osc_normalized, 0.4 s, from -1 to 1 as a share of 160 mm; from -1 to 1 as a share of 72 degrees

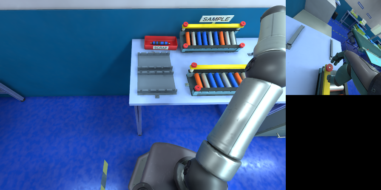R 693 -240 108, 0 0 -100, 0 -100 0, 42, tips 15 18 124, 24 75 125, 6 75 125, -10 41 66, -21 39 59. Base. Camera 8 177 574, 50 18 -85, 34 -94 0

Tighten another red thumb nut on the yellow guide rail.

[-0.161, 0.415, 0.026, 0.000, 0.001, 0.220, 0.12, 0.000, 0.000, 0.000, 0.000, 0.000, 0.000, 0.000, 0.000, 0.000, 0.000, 0.000, 0.000, 0.000, 0.000, 0.000, 0.000, 0.000, 0.000]
